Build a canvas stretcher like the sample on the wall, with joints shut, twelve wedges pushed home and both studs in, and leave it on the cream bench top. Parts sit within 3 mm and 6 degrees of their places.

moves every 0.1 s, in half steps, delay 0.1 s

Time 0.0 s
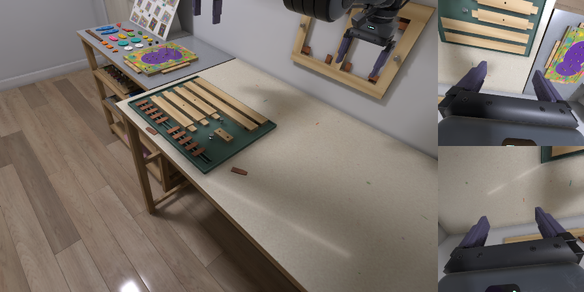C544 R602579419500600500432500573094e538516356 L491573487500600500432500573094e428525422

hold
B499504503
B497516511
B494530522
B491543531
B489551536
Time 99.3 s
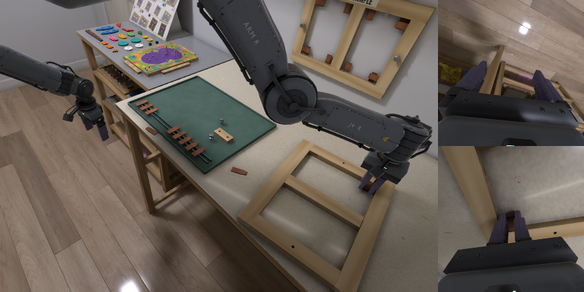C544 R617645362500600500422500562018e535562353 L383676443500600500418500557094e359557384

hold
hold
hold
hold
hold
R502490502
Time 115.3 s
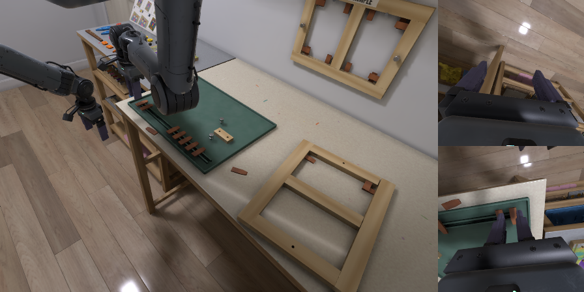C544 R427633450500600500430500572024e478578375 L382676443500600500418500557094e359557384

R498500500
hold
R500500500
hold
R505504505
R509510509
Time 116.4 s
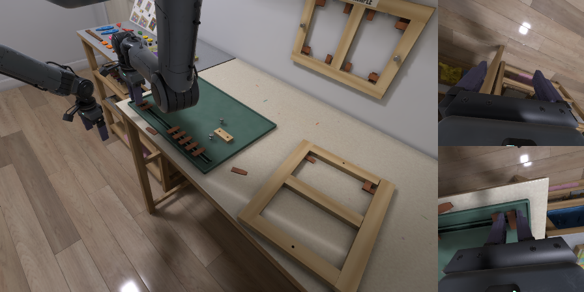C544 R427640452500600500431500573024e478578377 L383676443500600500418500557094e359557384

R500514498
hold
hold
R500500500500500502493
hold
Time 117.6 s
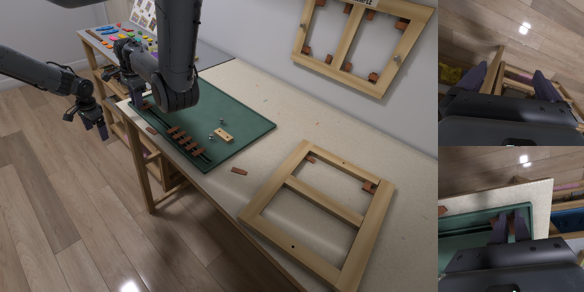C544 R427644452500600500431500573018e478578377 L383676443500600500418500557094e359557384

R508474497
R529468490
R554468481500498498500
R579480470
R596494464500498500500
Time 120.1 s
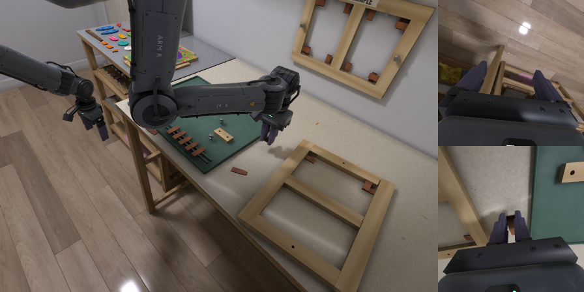C544 R549637399499600501424499564018e468577362 L383676443500600500418500557094e359557384

R601500455498498500500
R600500457500498500500
R588502461500498498500
R574508465500498498500
R545518476
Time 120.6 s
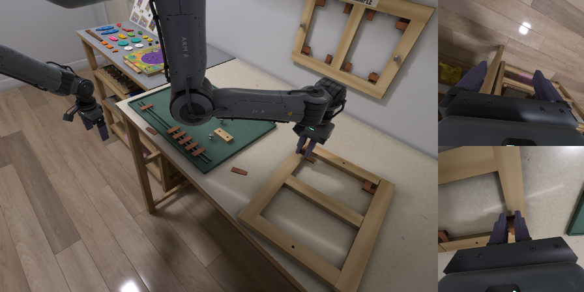C544 R573637388499600500422499563018e488579369 L383676443500600500418500557094e359557384

R521522491
R504516500
hold
R500500500
hold
hold
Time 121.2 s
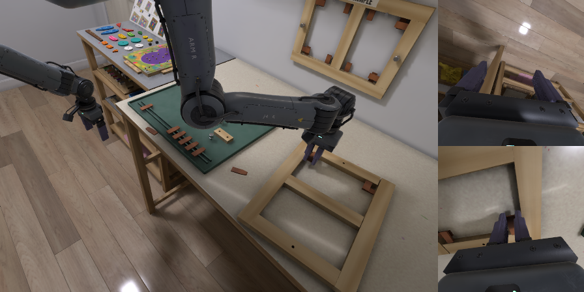C544 R580641385500600500422500563018e495578366 L383676443500600500418500557094e359557384

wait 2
R500500498500496500500
R500502498
R500508498500498500500
R500514498
R500514500
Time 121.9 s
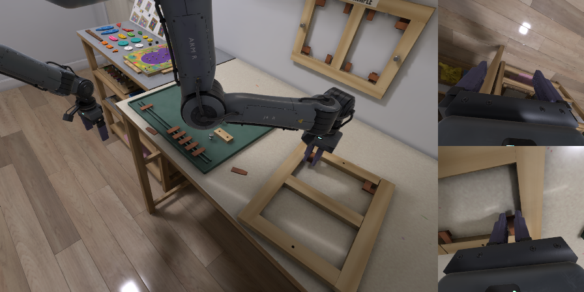C544 R580642384500600500421500561018e495578366 L383676443500600500418500557094e359557384

R500512500
R502508504
R507504507
R510500513
R512500517
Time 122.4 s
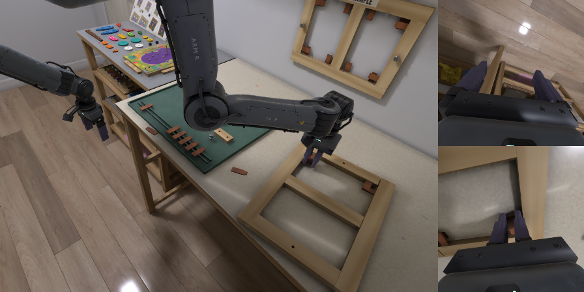C544 R581644385500600500421500561018e496578364 L383676443500600500418500557094e359557384

R512502515
R510500513
R505500509
R503500506500500500503
R502500502
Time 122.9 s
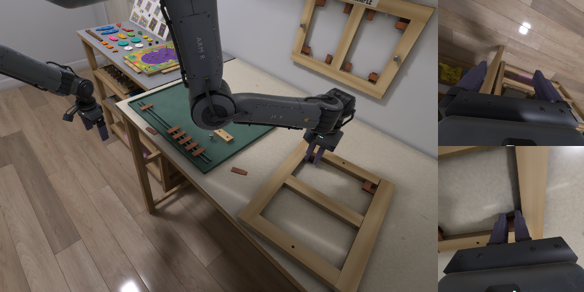C544 R583645389500600500421500561018e499578365 L383676443500600500418500557094e359557384

hold
hold
hold
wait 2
R500492500
R498478500
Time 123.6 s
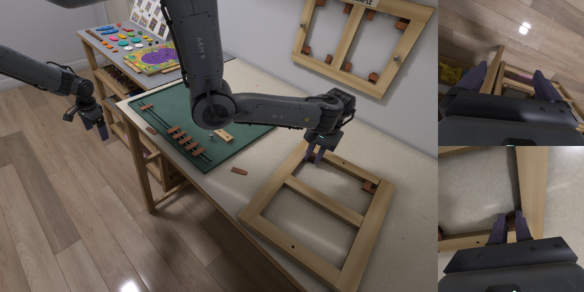C544 R583644389500600500421500561021e500578365 L383676443500600500418500557094e359557384

R489460505
R474448515500500500503
R449458530500502500500
R425476544
R407490550500502500500
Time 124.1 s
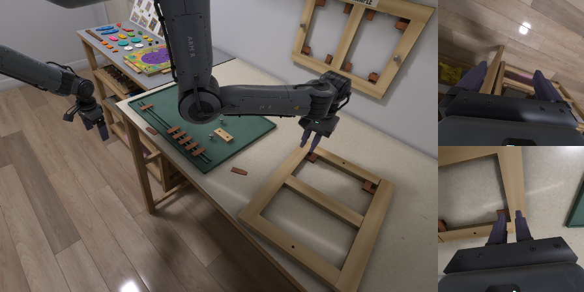C544 R575634394500600500421500562021e492578370 L383677443500600500418500557094e359557384

R401498550500504500500
R401502548
R401502548500502502500
R401500548500504502500e450494472
R401500547
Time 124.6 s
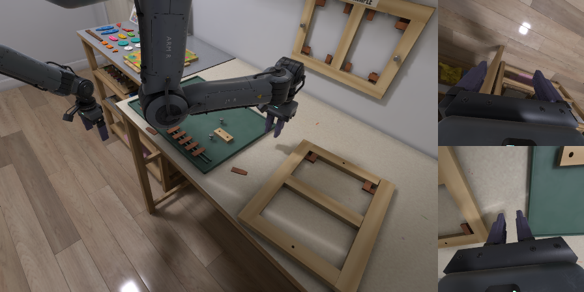C544 R548633408500600500423500564024e473578364 L383676443500600500418500557094e359557384

R401502545500502500500
R400502543500504500500
R398500541
R398500541502502502500
R398502539502504502500
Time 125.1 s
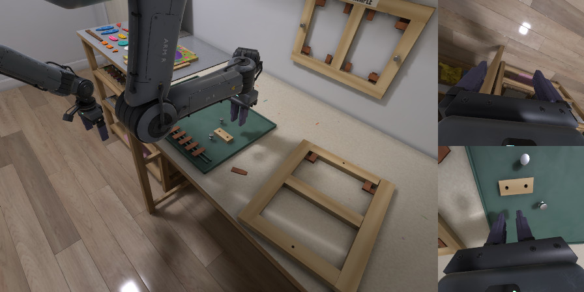C544 R520633420501600500425501566024e467576350 L383676443500600500418500557094e359557384

R398502537
R398500537500502502500
R398500535500502502500
R397502533500504500500
R395502531
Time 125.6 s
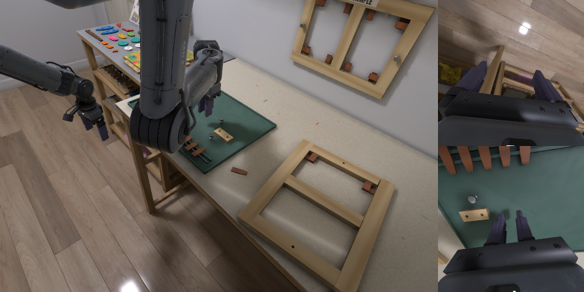C544 R491633430500600500427500568024e476575342 L383676443500600500418500557094e359557384

R397502531500502502500
R397502529500504502500
R395500527
R394500525500502500500
R392502525500502500500
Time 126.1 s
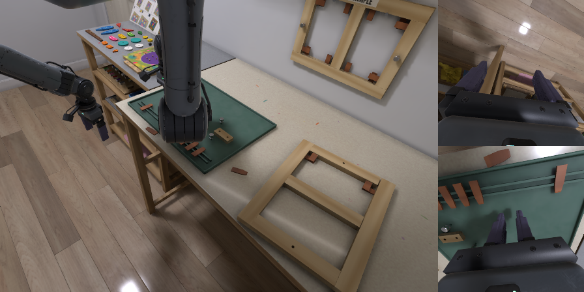C544 R461633438500600500429500570024e485578350 L383676443500600500418500557094e359557384

R394500523500504502500
R402500520
R413500515500502500500
R441500509
R468500506
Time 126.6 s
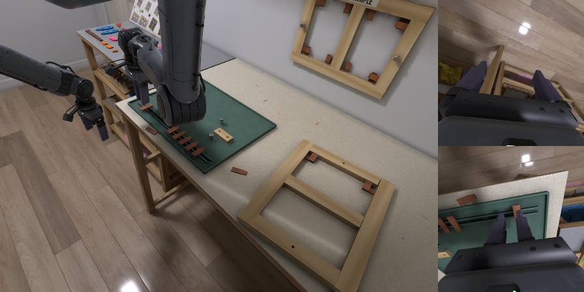C544 R434633444501600500431500572024e483579366 L383676443500600500418500557094e359557384

hold
R498500500
hold
hold
R502504504
R505510505
